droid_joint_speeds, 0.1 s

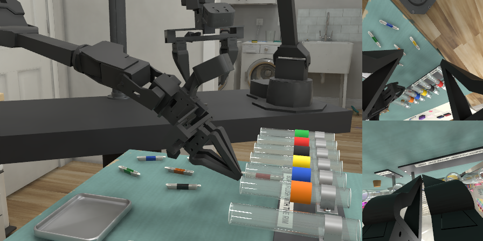R joints 43 60 42 17 29 -25, 582 54 69, 46 62 -63, -82 57 -4, 2. L joints 55 24 75 -4 82 52, 343 96 164, 5 5 -100, 5 100 5, 66. Camera 1050 -171 273, -93 28 -25, 29 96 0

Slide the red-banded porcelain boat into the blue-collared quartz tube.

[0.00, 0.05, -0.10, -0.04, 0.05, 0.03, 0.97, 0.00, 0.00, 0.00, 0.00, 0.00, 0.00, 0.00]
